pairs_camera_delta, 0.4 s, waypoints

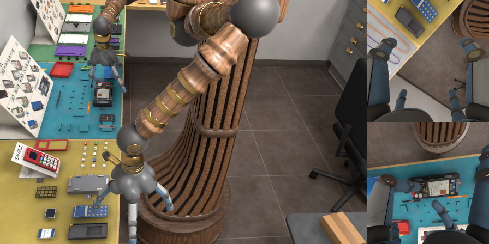R -377 -208 1792, -7 75 65, -72 41 -56, 46, tips 0 -39 170, 146 0 157, 0 27 163, -146 0 158. L -151 257 1103, -8 76 64, -9 -65 75, 195, tips 0 110 179, 110 0 179, 0 -110 179, -110 0 179. Base. Camera 1937, 9 -76 -64

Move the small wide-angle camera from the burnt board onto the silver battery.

R: position x=+4 y=-3 z=+12 rotation rx=-0.5 ry=+7.3 rz=+6.0 grip=-15 thumb thumb_x=+0 thumb_y=+13 thumb_z=-6 index index_x=+0 index_y=+0 index_z=+0 middle middle_x=+0 middle_y=-2 middle_z=+0 ring ring_x=+0 ring_y=+0 ring_z=+0 | L: rotation rx=-0.1 ry=+0.0 rz=+0.0 | base forward=+0 left=+0 turn_left=+0.0
